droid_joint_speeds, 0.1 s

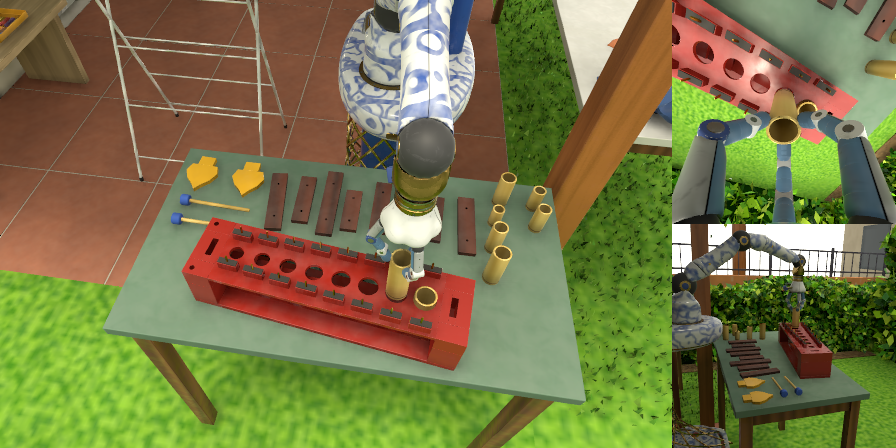R joints -7 47 -1 65 1 68 -76, 641 63 235, 0 0 -100, 14 99 0, 35, tips 0 -26 146, 22 13 146, -21 12 146. Torso joints 587. Base. Camera 1091 16 901, -60 -9 -79, -15 99 0

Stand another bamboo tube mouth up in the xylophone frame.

[-0.02, 0.11, 0.01, -0.12, -0.03, 0.10, -0.05, 0.86, 0.000, 0.000, 0.000, 0.000, 0.000, 0.000, 0.000, 0.000, 0.000, 0.000, 0.000, 0.000, 0.00]
